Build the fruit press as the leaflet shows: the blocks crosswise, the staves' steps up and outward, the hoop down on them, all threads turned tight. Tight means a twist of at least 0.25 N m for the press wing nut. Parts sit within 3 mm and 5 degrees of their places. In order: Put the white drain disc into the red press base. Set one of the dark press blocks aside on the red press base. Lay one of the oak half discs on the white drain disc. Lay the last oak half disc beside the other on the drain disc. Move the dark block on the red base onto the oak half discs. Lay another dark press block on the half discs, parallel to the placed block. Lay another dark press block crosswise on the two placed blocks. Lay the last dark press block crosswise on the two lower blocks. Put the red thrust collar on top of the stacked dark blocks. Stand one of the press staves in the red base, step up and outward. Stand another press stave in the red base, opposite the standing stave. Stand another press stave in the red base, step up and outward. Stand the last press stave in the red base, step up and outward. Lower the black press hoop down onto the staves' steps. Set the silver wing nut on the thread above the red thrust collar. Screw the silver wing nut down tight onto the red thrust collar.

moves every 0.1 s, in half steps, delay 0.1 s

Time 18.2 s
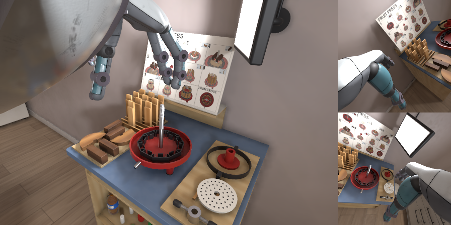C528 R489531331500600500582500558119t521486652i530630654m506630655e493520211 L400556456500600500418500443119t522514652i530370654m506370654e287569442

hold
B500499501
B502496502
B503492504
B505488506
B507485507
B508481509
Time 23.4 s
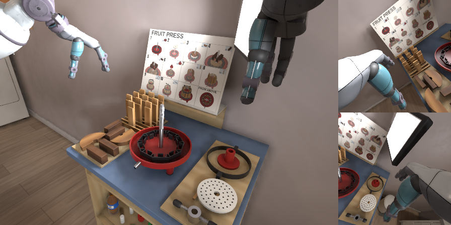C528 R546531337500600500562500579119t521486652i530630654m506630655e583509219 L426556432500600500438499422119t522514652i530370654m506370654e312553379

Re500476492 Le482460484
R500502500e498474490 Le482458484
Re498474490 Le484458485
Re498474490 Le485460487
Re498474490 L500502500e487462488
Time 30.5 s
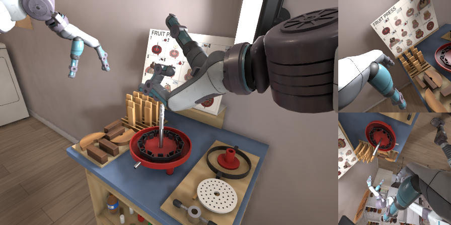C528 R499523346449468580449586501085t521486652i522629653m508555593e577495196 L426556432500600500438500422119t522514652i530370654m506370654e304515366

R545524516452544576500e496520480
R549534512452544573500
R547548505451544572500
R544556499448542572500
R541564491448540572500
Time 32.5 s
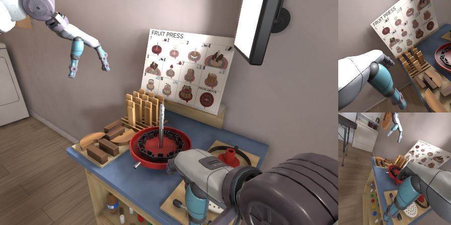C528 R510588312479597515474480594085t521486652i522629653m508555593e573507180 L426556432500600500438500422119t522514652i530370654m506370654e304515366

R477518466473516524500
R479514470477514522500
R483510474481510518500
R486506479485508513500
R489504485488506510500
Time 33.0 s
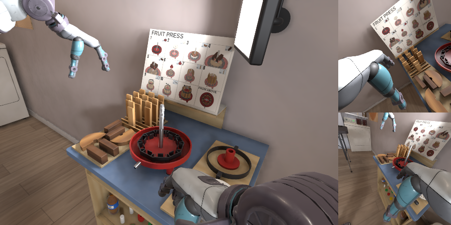C528 R504592303462593499488496599085t521486652i522629653m508555593e572508178 L426556432500600500438500422119t522514652i530370654m506370654e304515366

R492502490493504507500
R496502496497502503500
hold
hold
hold
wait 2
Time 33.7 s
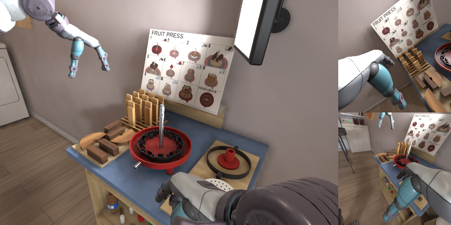C528 R502592302459591497490499599085t521486652i522629653m508555593e572508178 L426556432500600500438500422119t522514652i530370654m506370654e304515366

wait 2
Li498500500m500515500
Li495500500m500547489
Li493500499m502568461
Li494500499m503555442
Lm503526453
hold
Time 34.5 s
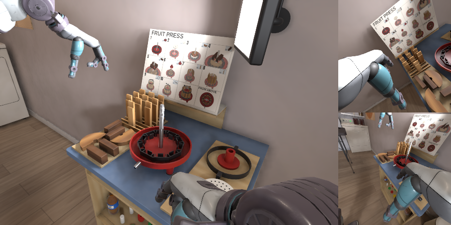C528 R502592302459591497490499599085t521486652i522629653m508555593e572508178 L426556432500600500438500422087t522514652i522371653m508443606e304515366

hold
hold
Lm500500499
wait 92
R509504508 L506514497499500499500t500499500i500507502
R519508520 L514532491497498497500t500496501i500512502
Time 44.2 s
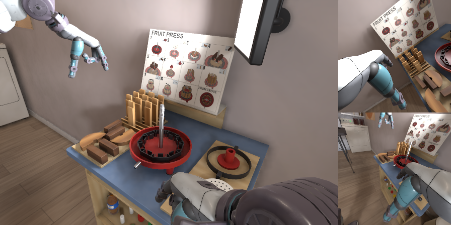C528 R503592303460591497490499599085t521486652i522629653m508555593e572508179 L426557432500600499438500422085t522513652i522372653m509445593e304515366

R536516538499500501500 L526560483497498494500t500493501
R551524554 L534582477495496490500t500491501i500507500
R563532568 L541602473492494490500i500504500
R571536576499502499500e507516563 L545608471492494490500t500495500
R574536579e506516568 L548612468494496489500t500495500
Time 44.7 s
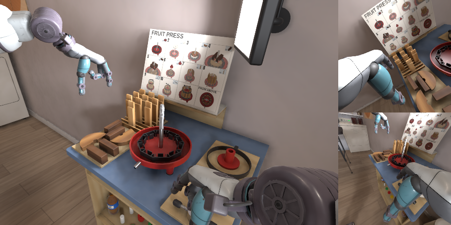C528 R515598315459591496490500599085t521486652i522629653m508555593e574512191 L435577426506600495441499420068t522503653i522385654m509445593e309527365

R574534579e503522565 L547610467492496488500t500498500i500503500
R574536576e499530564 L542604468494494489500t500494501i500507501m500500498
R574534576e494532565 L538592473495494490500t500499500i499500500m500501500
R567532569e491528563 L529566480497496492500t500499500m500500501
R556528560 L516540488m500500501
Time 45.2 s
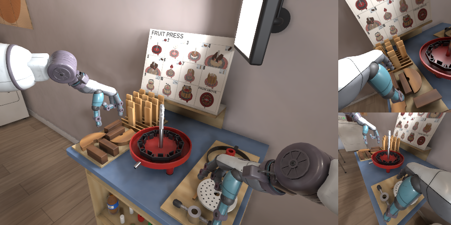C528 R535607337458591495490500600085t521486652i522629653m508555593e573520209 L446604417516598489444499417061t522498654i521388655m509446592e315544361

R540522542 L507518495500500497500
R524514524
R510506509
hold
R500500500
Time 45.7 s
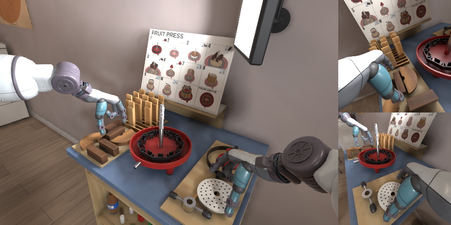C528 R543612345459591496490500600085t521486652i522629653m508555593e572523215 L448608416518598488445500417062t522498654i521386655m509446593e316545360

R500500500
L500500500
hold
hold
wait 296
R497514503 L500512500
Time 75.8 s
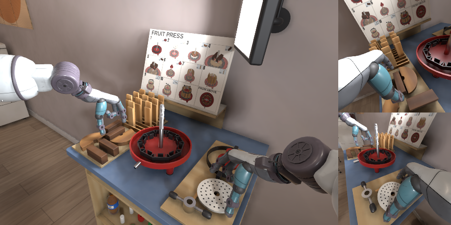C528 R543612345459591496490500600085t521486652i522629653m508555593e572523215 L448607416518598488445500417062t522498654i521386655m509446593e316545360

R494526503 L500526500
R496530502 L500534500
R500524503t500502500i499491502 L500526500t499499500i500502500
R500516500t500505501 L500516500t499496500i500505500
Rt500505501 Lt500492500
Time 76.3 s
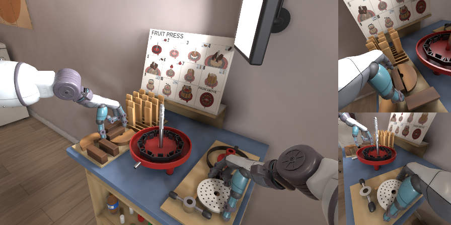C528 R542618345459591496490500600080t522488652i521623654m508555593e570527217 L448614416518598488445500417060t521497653i521389655m509446593e316548359

Rt500504501i500497501 Lt500491500i500505500
Rt500509502i501492502m500500498 Lt500497500i500505500
Rt500514503i501487502m500499496 Li501504500
Rt500516503i501484502 Lt500492500i501511500m500500497
Rt500516503m500500496 Lt501484500i502516500m500501496
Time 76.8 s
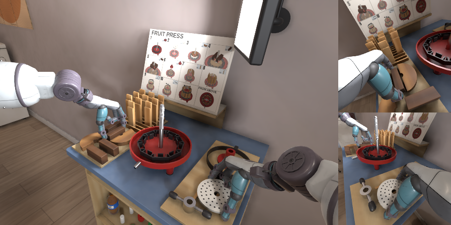C528 R542618345459591496490500600076t521491653i522621654m508554589e570527217 L448614416518598488445500417053t521493653i521393654m509446591e317548359

Rt500515503m500500496 Lt501482500i502517500m500500496
Rt500514503i500487502m500500496 Lt501480499i502519499m500500496
Ri500488502m500500496 Lm500500496
Rt500513503m500500496 Lm500500496
Rt500514502i500487502m500500496 Li501519499m500500496
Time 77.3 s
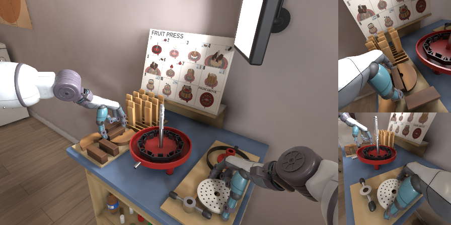C528 R542618345459591496490500600077t521491653i521621654m508554583e570527217 L448614416518598488445500417052t522492653i522393655m509446585e317548359

Rt501515503i501486503m500500496
Rt501516503i501484503m500501497 L500498500m500500496
L500486497
Rt500517503i500482502m500501499 L498470493500498500500
Rt500520503i500480502 L499448475500494500500m500499498
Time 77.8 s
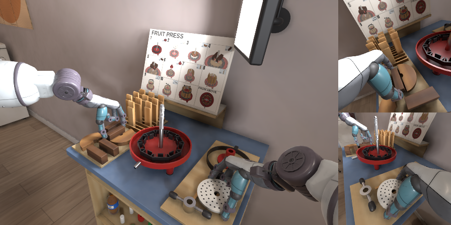C528 R542618345459591496490500600077t522491653i522621655m508555579e570527217 L448611415518598489445500416052t522492653i521393654m509446580e316547359

R500498500 L503436449499490501500
R497486500 L516448420499482501500e497506494
R493470505t500519503i501482502e509478505 L527472400500474500500e514532488
R478448518 L535494391500476500500
R462430533t500517503i501483503 L539508392500480500500
